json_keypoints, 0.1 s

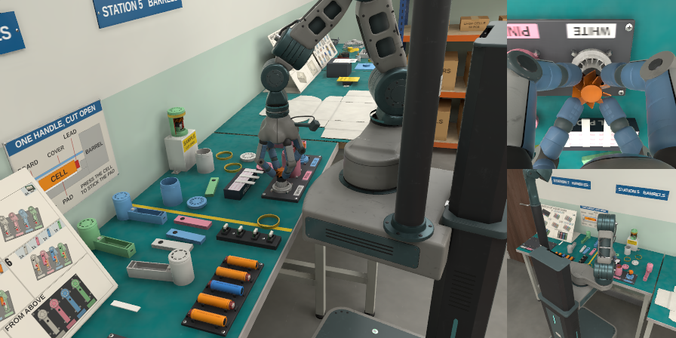R 324 -30 69, -1 0 -100, 56 83 0, 33, tips 0 -26 155, 26 0 156, 0 26 155, -26 0 155. Base. Camera -200 849 592, 51 -73 -45, -84 -54 -8
{"arm": {"points": [324.7, -30.0, 189.5, 309.2, -51.9, 69.6, 338.5, -8.0, 69.4], "thumb": [0.0, -26.0, 155.1], "index": [26.0, 0.0, 155.5], "middle": [0.0, 25.7, 155.2], "ring": [-25.7, 0.0, 155.2]}, "base": [0.0, 0.0, 0.000]}

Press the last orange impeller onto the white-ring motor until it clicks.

{"arm": {"points": [324.4, -30.0, 180.4, 313.0, -45.8, 60.5, 334.2, -14.1, 60.3], "thumb": [0.0, -12.0, 149.0], "index": [3.0, 0.0, 144.4], "middle": [-1.0, 0.9, 142.3], "ring": [-1.4, 0.0, 142.1]}, "base": [0.2, 0.0, 0.000]}
